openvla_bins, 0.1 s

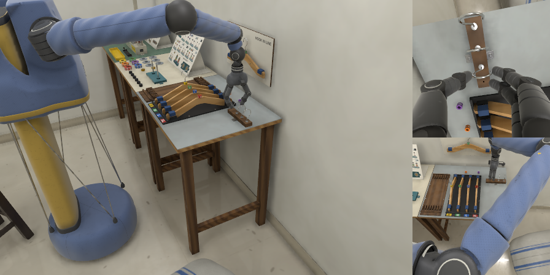R 162 -184 1665, 4 84 53, -97 15 -17, 38, tips 0 -31 176, 15 32 178, -15 28 177. Base. Camera 1651, -4 -84 -54

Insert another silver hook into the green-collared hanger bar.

128 125 126 128 128 128 39 128 128 128 128 128 128 128 128 128 128 128 128
